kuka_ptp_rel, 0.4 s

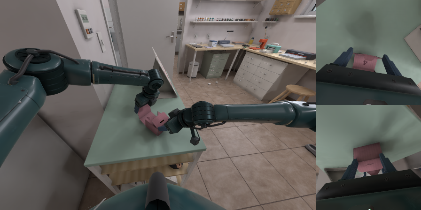R joints 87 43 -99 125 -127 52 -131, 440 -38 59, 45 47 -76, -72 70 1, 64. L joints 104 10 -113 81 85 -83 -65, 552 76 72, 30 30 -91, 71 -70 0, 87. Torso joints 279. Base. Head 0 39. Camera 114 0 438, 78 0 -63, 0 -100 0

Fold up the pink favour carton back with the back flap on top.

R: PTP_REL {A1 -0.04, A2 -0.01, A3 -0.02, A4 -0.01, A5 -0.06, A6 -0.01, A7 0.02}
L: PTP_REL {A1 0.58, A2 1.20, A3 5.53, A4 0.21, A5 10.03, A6 -1.01, A7 -2.51}
L: GRIP(80.9)
